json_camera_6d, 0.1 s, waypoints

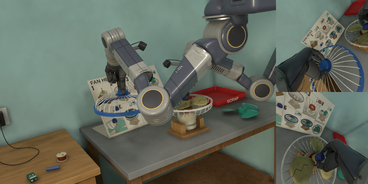R 213 15 1280, 12 96 25, -10 -24 96, 18, tips 15 22 125, 15 68 126, 6 43 74, -10 40 66, -21 39 60. L -61 -9 1125, 12 96 26, 15 24 -96, 33, tips 16 -22 124, 24 -71 126, 6 -71 125, -10 -43 56, -22 -42 51. Base. Camera 541, -12 -96 -25
{"right": {"position": [0.213, 0.015, 1.280], "rotation": [-0.987, 0.142, -0.068, -0.101, -0.242, 0.965], "gripper": 0.018, "thumb": [0.015, 0.022, 0.125], "index": [0.015, 0.068, 0.126], "middle": [0.006, 0.043, 0.074], "ring": [-0.010, 0.040, 0.066], "little": [-0.021, 0.039, 0.060]}, "left": {"position": [-0.061, -0.009, 1.125], "rotation": [0.982, -0.150, 0.117, 0.151, 0.237, -0.960], "gripper": 0.033, "thumb": [0.016, -0.022, 0.124], "index": [0.024, -0.071, 0.126], "middle": [0.006, -0.071, 0.125], "ring": [-0.010, -0.043, 0.056], "little": [-0.022, -0.042, 0.051]}, "base": [0.000, 0.000, 0.000]}

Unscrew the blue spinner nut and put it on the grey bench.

{"right": {"position": [0.213, 0.015, 1.279], "rotation": [-0.986, 0.146, -0.076, -0.110, -0.242, 0.964], "gripper": 0.013, "thumb": [0.015, 0.029, 0.125], "index": [0.015, 0.069, 0.126], "middle": [0.006, 0.043, 0.073], "ring": [-0.010, 0.040, 0.066], "little": [-0.021, 0.039, 0.059]}, "left": {"position": [-0.061, -0.010, 1.125], "rotation": [0.982, -0.146, 0.120, 0.152, 0.236, -0.960], "gripper": 0.018, "thumb": [0.019, -0.060, 0.109], "index": [0.021, -0.050, 0.119], "middle": [0.007, -0.052, 0.117], "ring": [-0.010, -0.043, 0.056], "little": [-0.021, -0.041, 0.052]}, "base": [0.000, 0.000, 0.000]}
